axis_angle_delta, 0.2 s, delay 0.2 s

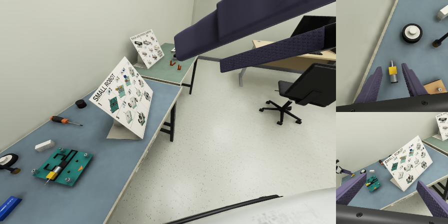R 301 -115 1308, 60 62 -50, 48 -78 -40, 128. L 374 739 910, 44 -5 -90, -11 -99 0, 50. Base. Camera 149 -16 1369, 68 -14 -72, -20 -98 0

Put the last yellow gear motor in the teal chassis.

right position: 0.0 0.0 0.0
left position: 0.2 0.0 -1.8; rotation: 0.16 0.98 0.13 0.5
base: 0.0 0.0 0.0
